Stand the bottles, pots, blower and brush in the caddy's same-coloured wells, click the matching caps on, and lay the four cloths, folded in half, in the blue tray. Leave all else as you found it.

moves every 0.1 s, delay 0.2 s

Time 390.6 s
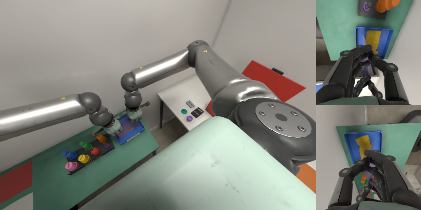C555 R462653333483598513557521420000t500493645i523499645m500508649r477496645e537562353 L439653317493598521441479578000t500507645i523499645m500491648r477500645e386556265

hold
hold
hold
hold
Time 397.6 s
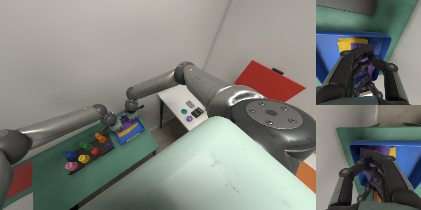C555 R448688354477595519556529423000t500493645i523499645m500508649r477496645e529580346 L426688337488595528441471575000t500507645i523499645m500491648r477500645e396577268

R503503495499500500500 L503503495499500499500
R503502496498500499500 L502502495498500498500
R503501496497499498500 L502501496497500498500
R502500496497499497500 L502500496497500497500
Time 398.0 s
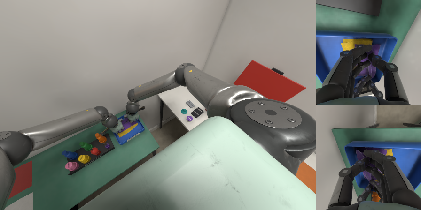C555 R449690352477596519556528422000t500493645i523499645m500508649r477496645e530582346 L427690335488596527441471575000t500507645i523499645m500491648r477500645e397578267

R502499496497500497500 L503500496497500497500
R502499496497500498500e492497500 L502500495497500498500
L502499497498500499500
hold
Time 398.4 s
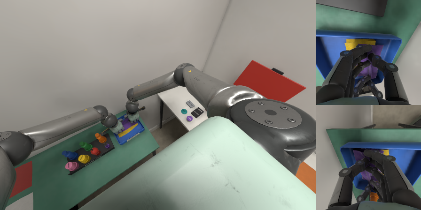C555 R451691351481597514558523422000t500493645i523499645m500508649r477496645e529582346 L428691334492597523440477576000t500507645i523499645m500491648r477500645e397579267

hold
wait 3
R500500499
hold
R500499499
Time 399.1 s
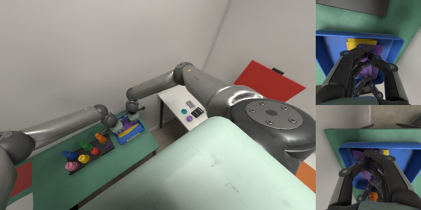C555 R451691350482597513558521421000t500493645i523499645m500508649r477496645e528580346 L429690333493598521440479577000t500507645i523499645m500491648r477500645e397578268

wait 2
R501499498t500508496i500501500m500491496r500501500 L501499498t500493497i500499501m500508497r500499500
R502499497t500500498i500508501m500498497r500509501 L501499497t500500498i500493501m500502497r500492501
R502499497t500492500i500516502m500506498r500517502 L501499496t500508500i500486502m500495499r500485502
R502499497t500489500i500517502m500508498r500517501 L502499496t500511500i500485501m500493498r500484501
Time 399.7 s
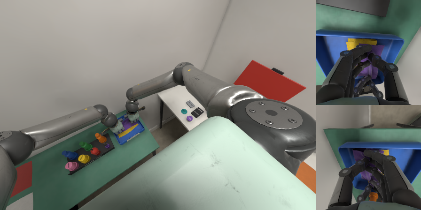C555 R451691350482597513558521421000t500493645i523499644m500509649r477496645e528581346 L429690333493598521440479577000t500507645i523499645m500491648r477500645e397578268

R502499497t500488500m500509499r500514501 Lt500512501i500489501m500492500r500488501
R502499497t500493501m500505500 L501499497t500507500
R502499497t500497500 L501499497m500498500
R502498497t500499500 L502498497t500501500r500499500
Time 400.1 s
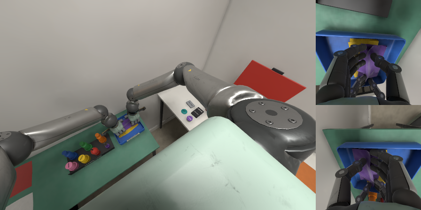C555 R452691350482597513558521421009t500486645i523513646m500513647r477511646e529581346 L429690332493598521440479577009t500514645i523487646m500486647r477487646e397579267

R502497496 L502497497
R502495496 L502495496
R502494495 L502494495
R502492495 L502492495500501500500
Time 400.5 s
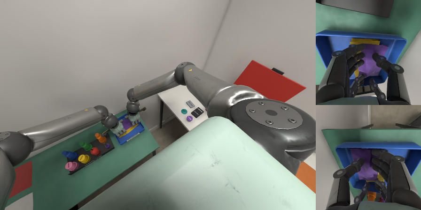C555 R452690349482597513558521421018t500482645i523517647m500517647r477516646e529580346 L430690331493598521439479577018t500519645i523483646m500483647r477483647e396578267

R503492495500501500500 L502492495
R503492495t500498500i500502500m500502500r500502500 L503492495t500502500i500498500m500498500r500498500
R503491494t500495500i500505500m500505500r500506500 L503491495t500505500i500494500m500494500r500495500
R503489495t500491500i500509500m500509500r500509500 L503489495t500508500i500491500m500491500r500491500
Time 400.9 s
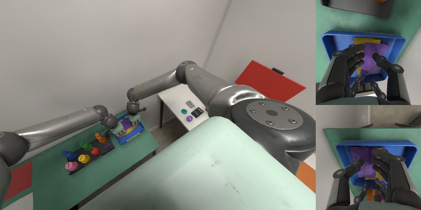C555 R453687347482597513558521421018t500482645i523517647m500517647r477517647e531579347 L431687330493598521440479577018t500519645i523483647m500483646r477483647e395577266

R503487494t500490500i500510500m500510500r500510500 L503487494t500509500i500490500m500490500r500490500
R504485494i500507500m500507500 L503485494t500507500i500493500r500493500e497491501
R503484493 L503484494500501500500e497488502
R504483493500501499500 L504483494e496490500
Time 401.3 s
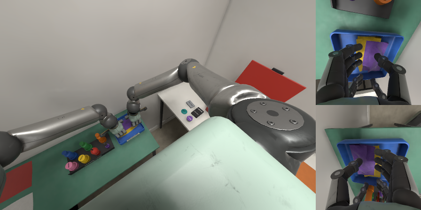C555 R455683345482597513557521421032t500475645i523524647m500524647r477524647e533577348 L432683328493598521440479577031t500525645i523476647m500476647r477476647e393575266

R504483493 L504483494e496492499
R504483494 L503483494t500501500
R504484494 L503485494
R503485494 L504486494
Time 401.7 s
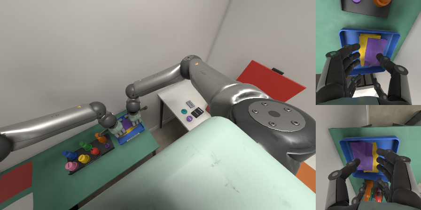C555 R456676342482598513557521420040t500470645i523528647m500528647r477528647e534574349 L434676325493598521441479578039t500529645i523472647m500472647r477472647e391570266

R503489495 L503488495
R502492496 L502491496500501500500
hold
R500498499
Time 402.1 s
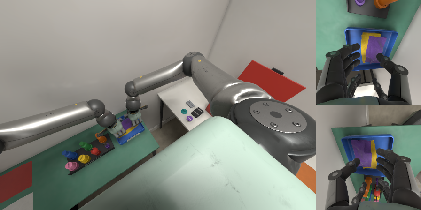C555 R458670340482598513557521420040t500470645i523528647m500528647r477528647e536571350 L435670323493598521441479578040t500530645i523472647m500472647r477472647e389567265

hold
hold
L500499499
B497506500
B492516500
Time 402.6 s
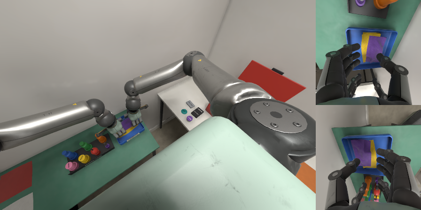C555 R458670340483598513557521420040t500470645i523528647m500528647r477528647e536571351 L435669323494598521442479578040t500530645i523472647m500472647r477472647e389567265

B486528500
B481538500
B476547501
B473553501
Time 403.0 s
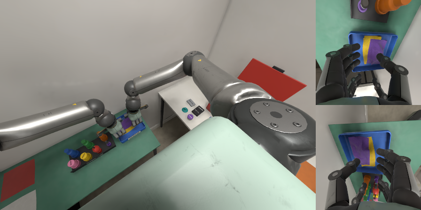C555 R457670339482598512557520420040t500470645i523528647m500528647r477528647e534571348 L434669322493598520442479579040t500530645i523472647m500472647r477472647e387566263

R500499498500501500500 B472555501
B472555500
B473553500
B475548501
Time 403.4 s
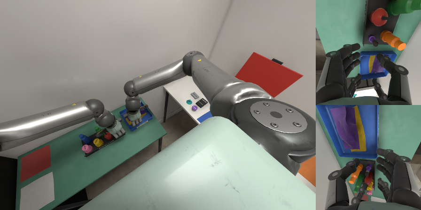C555 R458669340483598513557521420040t500470645i523528647m500528647r477528647e536571351 L435669323494598521442479578040t500530645i523472647m500472647r477472647e389567265

B478543501
B483534500
B489523500
B494512501
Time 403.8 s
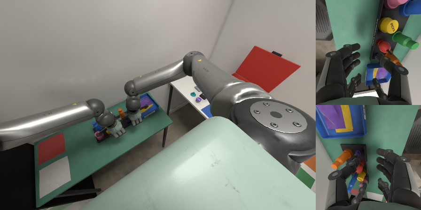C555 R458670340483598513556521420040t500470645i523528647m500528647r477528647e536571351 L435669324494598521442479578040t500530645i523472647m500472647r477472647e389567266

hold
hold
hold
hold
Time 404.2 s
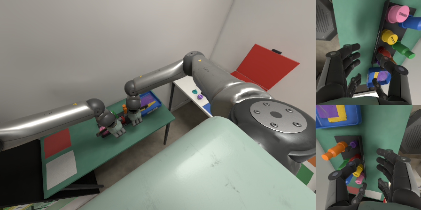C555 R458670341483598513556521420040t500470645i523528647m500528647r477528647e537571352 L436669324494598521441479578040t500530645i523472647m500472647r477472647e390567267

hold
hold
hold
hold
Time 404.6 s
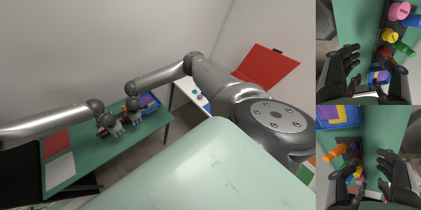C555 R458670339482598513556521420040t500470645i523528647m500528647r477528647e535571350 L435669323493598521442479578040t500530645i523472647m500472647r477472647e389567265

hold
R501500498 L500499498t500499500
R502502494502500501500t500497500i500503500m500503500r500503500 L496500495t500496500i500504500m500504500r500504500
R503504489504501503500 L490501491501500502500t500492500i500507500m500507500r500507500
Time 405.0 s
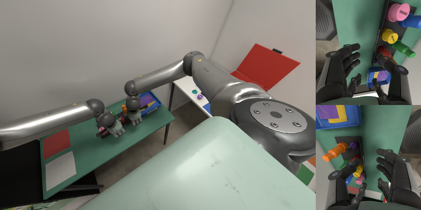C555 R458670340483598513556521420040t500470645i523528647m500528647r477528647e536571350 L435669323494598521442479578040t500530645i523472647m500472647r477472647e389567265

R504505486504502503500 L485503485502501503500t500489500i500510500m500510500r500511500
R506506485504502503500 L481504481502501503500t500495500i500504500m500504500r500504500
R505507485505501504500 L477505479502501503500t500496499i500502500m500502500r500502500
R505506486505501504500 L476506478502501503500t500499500i500501500m500501500r500501500
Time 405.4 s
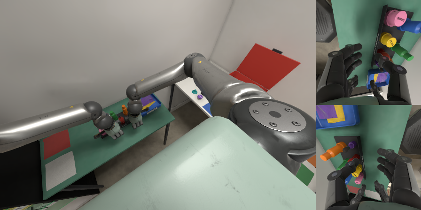C555 R459671337480596517554525420044t500468645i523530647m500530647r477531647e537573350 L431670320491597522443477578029t500524645i523478647m500477647r477478647e386567262

R505506485504501504500 L476506478502501504500t500496500i500505500m500505500r500505500
R505507486504501504500 L476506477502502504500
R505507486505502503500 L476505478502502504500t500499500i500501500m500501500r500501500
R505507486505502503500 L476505478502501503500t500495498i500502499m500502499r500502499e487496480
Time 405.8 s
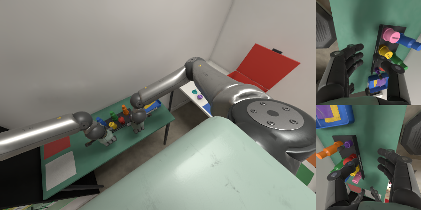C555 R461674331475594524551534421045t500468645i523531647m500531647r477531647e539577349 L421673311487596525445472579022t500520645i523481647m500481647r477481647e379567254

R505507485505501504500 L476506479501501503500t500499500i500502500m500501500r500501500e487496480
R506507486505501504500 L474506480501501503500t500498500i500502500r500502500
R506507486504501504500 L474506481t500496499i500503500m500503500r500503500
R505507486504501503500 L474506482t500492498i500504499m500504499r500505499
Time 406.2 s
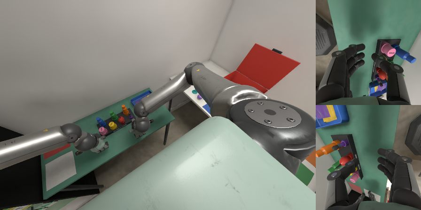C555 R463678325471590531548542423045t500468645i523531647m500531647r477531647e540582348 L410675302482594528448467579015t500516644i523484646m500484646r477484646e372566244

R505507487505501503500 L474506482t500501500i500500501m500501500r500499500
R505507487504501503500 L473506483t500503501i500499500r500498500
R505507489504501503500 L472506483
R504507489504501503500 L473506483i500499500
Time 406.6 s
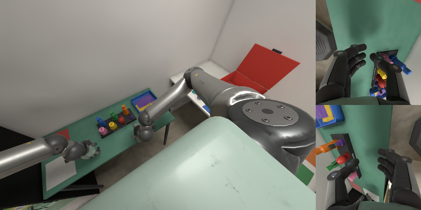C555 R465681320467587538544549425045t500468645i523531647m500531647r477531647e540586346 L398679295481594529449466579008t500512643i523487646m500486646r477488646e366565232

R504507489503500503500 L474506483e493504469
R505507490503500502500 L473506483
R505507489504500502500 L472506483
R506508489504500502500 L473506484
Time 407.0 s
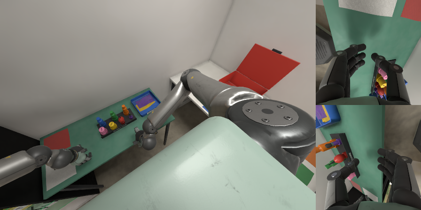C555 R467685315464583543541555427045t500468645i523531647m500531647r477531647e536587345 L386682288481594529449466579013t500516645i523485647m500486646r477485646e363565220

R506508490504500503500 L473506483
R505508490503501503500 L474505483
R505508490503501502500 L475506484e500505478
R506507490503500502500 L478506485
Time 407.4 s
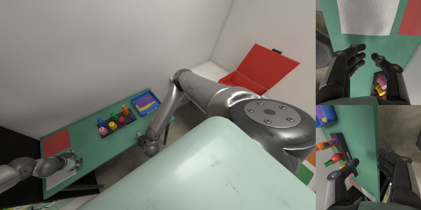C555 R469688311461579547539561431045t500468645i523531647m500531647r477531647e526586344 L374685281481594529449466579013t500516645i523485647m500486646r477485646e361565209

R506507491503500502500 L483505488
R504506492503500502500 L487504492
R503504495 L488504492
L489505492
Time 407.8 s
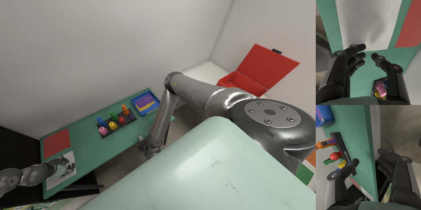C555 R470691307459575551536565434045t500468645i523531647m500531647r477531647e518588341 L364688275482594529449466579013t500516645i523485647m500486646r477485646e361566201

L490505492
L491505492
L491505493
L492504494
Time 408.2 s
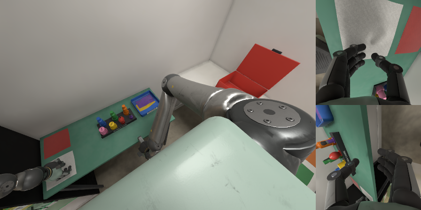C555 R471692306458574552536567435045t500468645i523531647m500531647r477531647e516589339 L358690271481594528449466579013t500516645i523485647m500486646r477485646e361567199

L496501496
L500500498
R502499500
hold
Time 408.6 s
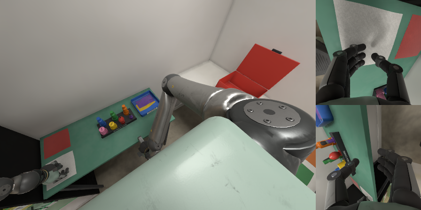C555 R471692306458574552536566434045t500468645i523531647m500531647r477531647e516589339 L354692269481594529449466579013t500516645i523485647m500486646r477485646e362567197

hold
hold
L502499500
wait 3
L502502500
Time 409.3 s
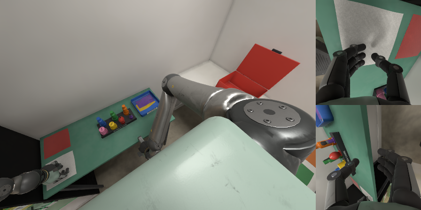C555 R471692306458574552536566434045t500468645i523531647m500531647r477531647e516589339 L355692269481594529449466579013t500516645i523485647m500486646r477485646e362567198

L502505500
L501505500
L501503500
L501503500
L501503500
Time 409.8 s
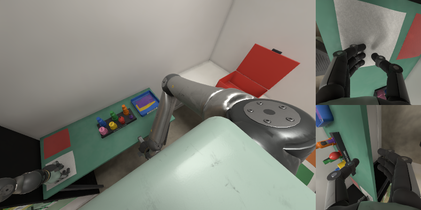C555 R471692306458574552536566434045t500468645i523531647m500531647r477531647e516589339 L355694269481594528449466579013t500516645i523485647m500486646r477485646e362568198

L501502500
L501502500
hold
L501501500
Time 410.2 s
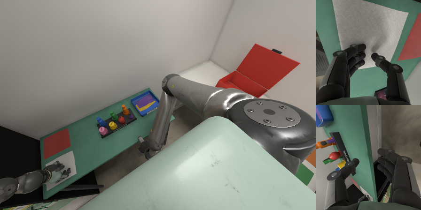C555 R471692306458574552536566434045t500468645i523531647m500531647r477531647e516589339 L355696269481594529449466579013t500516645i523485646m500486646r477485646e362569199

Lm500499501
Li500499501m500498501r500499501
L502501500
L506501502i500498501
L512501504m500497501
L519501506
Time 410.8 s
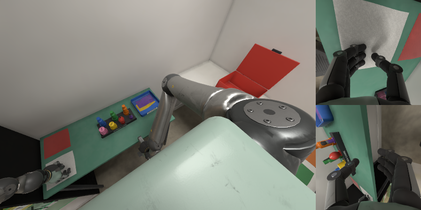C555 R471692306458574552536566434045t500468645i523531647m500531647r477531647e516589339 L355696269481594528449466579012t500516645i523486646m500486646r477486646e362570200

L524501507i500497501e500502511
L526500508m500496501r500497502
L526500509
L525501508i500496501m500496501
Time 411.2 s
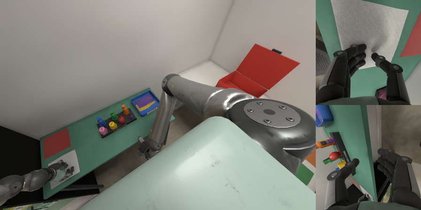C555 R471692306458574552536566434045t500468645i523531647m500531647r477531647e516589339 L361696271481594528449466579012t500516645i523486646m500487646r477487646e362570202

L525501508
L525501508m500496501r500496501
L526501508
L526501508r500495501
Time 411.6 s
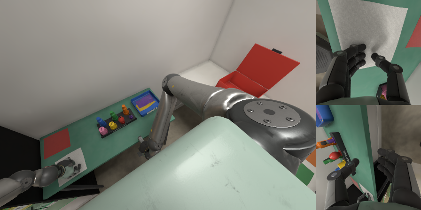C555 R471692306458574552536566434045t500468645i523531647m500531647r477531647e516589339 L370696275481594529449466579013t500516645i523485646m500485646r477487647e362572206

L526501508
L526501509
L526501508m500497502r500495502
L526501508i500497502
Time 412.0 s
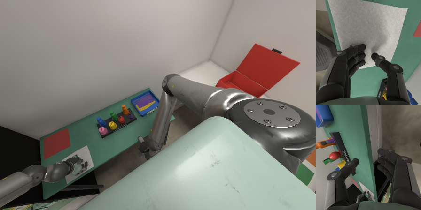C555 R471692306458574552536566434045t500468645i523531647m500531647r477531647e516589339 L380696278481594529449466579014t500516645i523485646m500485646r477486646e363574211

L525501508e505506517
L525501508e505506517
L525501508i500497501m500496501e505507516
L521501506r500495501
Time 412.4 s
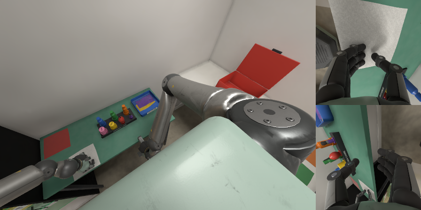C555 R471692306458574552536566434045t500468645i523531647m500531647r477531647e516589339 L389696282481594528449466579013t500516645i523485647m500485647r477485647e365577216

L515501504
L509501502
hold
hold
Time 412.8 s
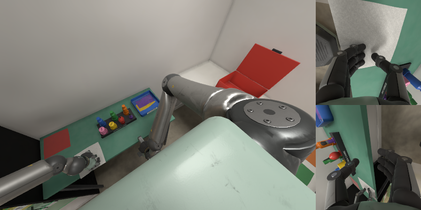C555 R471692306458574552536566434045t500468645i523531647m500531647r477531647e516589339 L396695284481594529449466579014t500516645i523485647m500485647r477485647e367579221

hold
L509502501r500497501
L515502504
L519501506m500497501
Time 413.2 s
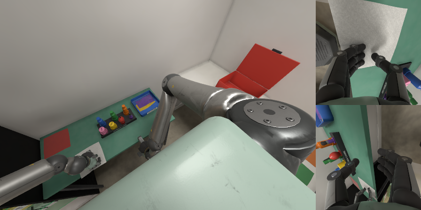C555 R471692306458574552536566434045t500468645i523531647m500531647r477531647e516589339 L397696285481594529449466579014t500516645i523485647m500484647r477484647e367579221

L521501507
L521501508
L521501509i500497500
L522501510
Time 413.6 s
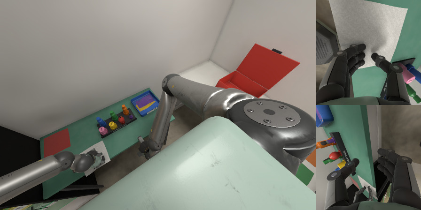C555 R471692306458574552536566434045t500468645i523531647m500531647r477531647e516589339 L404696287481594529449466579014t500516645i523485647m500485647r477485647e369581225

L523501512
L523501513
L523501513i500499501m500498501r500497501
L523501513e513507520
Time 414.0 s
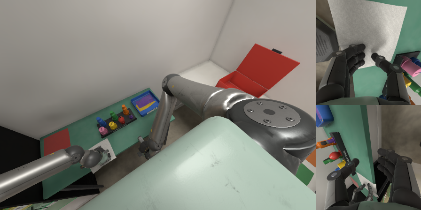C555 R471692306458574552536566434045t500468645i523531647m500531647r477531647e516589339 L412696292481594529449466579014t500516645i523484646m500485647r477485646e372585232

L523501513
L523501513i500499501
L523501513
L523501513501501500500
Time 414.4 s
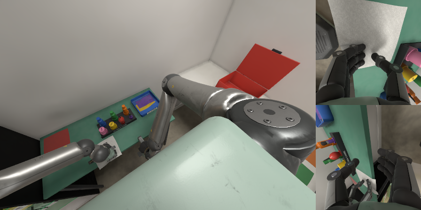C555 R471692306458574552536566434045t500468645i523531647m500531647r477531647e516589339 L420696297481594528449466579014t500516645i523485647m500485647r477485646e377588239

L523501512r500498502
L523501512
L523501513m500497501
L522501513
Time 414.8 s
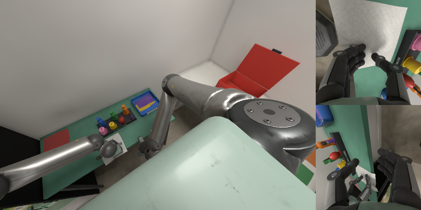C555 R471692306458574552536566434045t500468645i523531647m500531647r477531647e516589339 L429696302481594529450465579013t500516645i523485647m500485647r477485647e383591245

L522501512
L518501509r500496501
L513501507
L508501504
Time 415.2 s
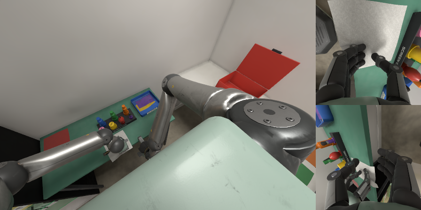C555 R471692306458574552536566434045t500468645i523531647m500531647r477531647e515589339 L437696307481594529450465579014t500516645i523485647m500485647r477486647e390595251

L504501501500501499500
Lr500496501
hold
Lr500495501
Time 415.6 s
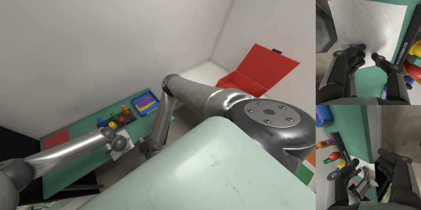C555 R471692306458574552536566434045t500468645i523531647m500531647r477531647e515589339 L439696309482594529450466580014t500516645i523485647m500485647r477486647e392595253

L501501500500502500500
L500501501500504500500
L499501502501505500500
L499502502501505500500
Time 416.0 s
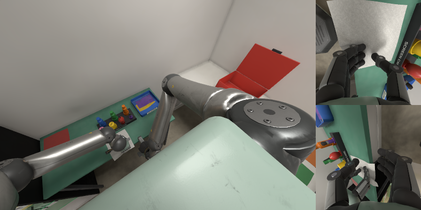C555 R471692306458574552536566434045t500468645i523531647m500531647r477531647e515589339 L439696309482594529452466581014t500516645i523485647m500485647r477485647e392595253

L499502501
hold
Li500501500m500499500r500498500
hold
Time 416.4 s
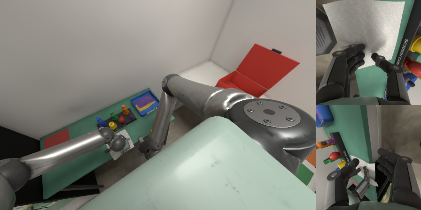C555 R471692306458574552536566434045t500468645i523531647m500531647r477531647e515589339 L439696309484594530456466583015t500516645i523484647m500484647r477484647e391594253

R500500499 L499501501t500502500i500499500m500497500r500496500
R498501498 L500497500t500506500i500495500m500493500r500492500
R495503497 L500492500t500509500i500490500m500489500r500487500
R494504496 L500488498t500511500i500488500m500488500r500488500e497493503
R494503495 L500487496t500512500i500489500m500490500r500491500
R494503495 L499491490503500500500m500494500
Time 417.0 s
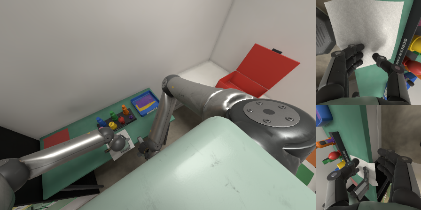C555 R470693305458574552536566434045t500468645i523531647m500531647r477531647e515590338 L439694309484594530456466583024t500520645i523480647m500478647r477477647e391593253

R494503495500501501500 L497494484506498501500r500498500
R494504495 L494497478508497502500
R494504496 L493499475509497502500
R495504496 L493500474509497502500
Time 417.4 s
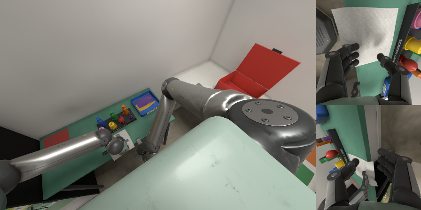C555 R467695304458574552535567434045t500468645i523531647m500531647r477531647e515593336 L438690305483592534455462581044t500531645i523470647m500469647r477469647e387591250

R494503496 L493500474509496501500
R494503496 L494499474510496501500
R495504496 L494500475509497502500
R495504496 L495504478508498502500
